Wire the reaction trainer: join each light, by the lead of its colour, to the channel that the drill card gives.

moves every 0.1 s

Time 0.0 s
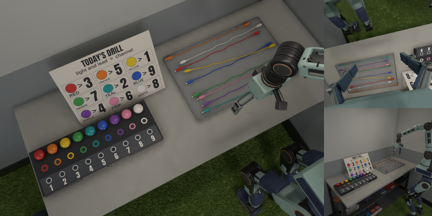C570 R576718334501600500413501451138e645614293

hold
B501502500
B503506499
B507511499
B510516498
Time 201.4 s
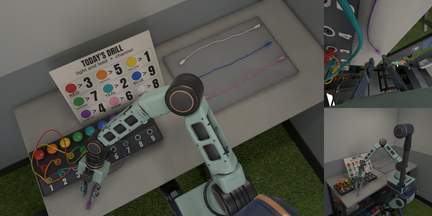C570 R429777261475580445591500459030e514668320

hold
R498505497500498500500
R496511493500497500500
R494518489500496500500
R493522487500496500500
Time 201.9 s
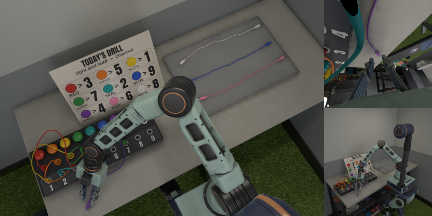C570 R427782257478580444593500464030e509672320

R494520489500497500500
R496517491500498500500
R498513495
R499511498
R499507500
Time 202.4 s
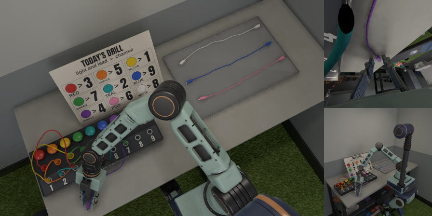C570 R425791254480580443594500466030e503678320

R500505500
hold
hold
R500504500500499500470
hold
hold
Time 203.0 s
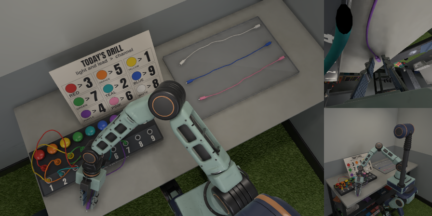C570 R426791254481580443594499467025e502679321

hold
hold
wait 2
R498502501
hold
hold
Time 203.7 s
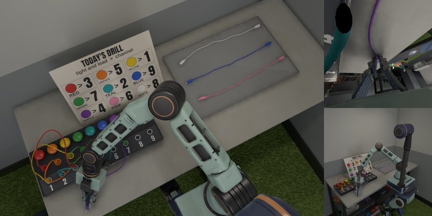C570 R426791253481580443594499467011e502679321

R499499501
R499494501
R500483500501500500500
R501473501502500499500
R503463502504499498500
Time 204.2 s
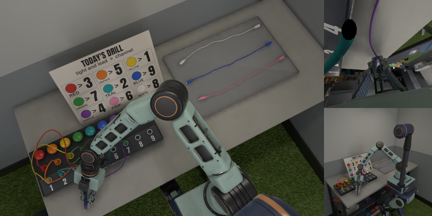C570 R425784254480581444594500467011e504674318

R504456503505498498500
R505451504506497497500
R505449505507497497500
R505448505508497497500
R505449505508497497500
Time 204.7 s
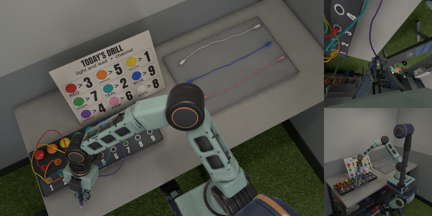C570 R428757257486588455596500471011e514654305

R504452507509497497500
R504456510509497496500
R503462516511497496500
R501469522514496496500
R499477526516496495500
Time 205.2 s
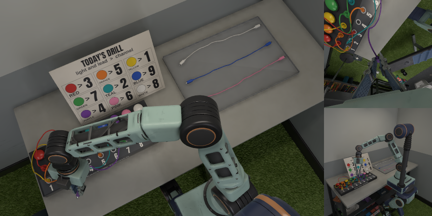C570 R430735264493596473597500476011e519645293

R498482530517497495500
R499484531518497495500
R499483532519497496500
R498484531519497496500
R498484531518497496500
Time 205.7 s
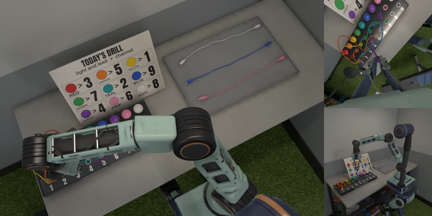C570 R428724281501600506598500482011e515645286

R499485531518496497500
R499486529518496497500
R498493523518495497500
R497503516517493498500
R497514506516491499500
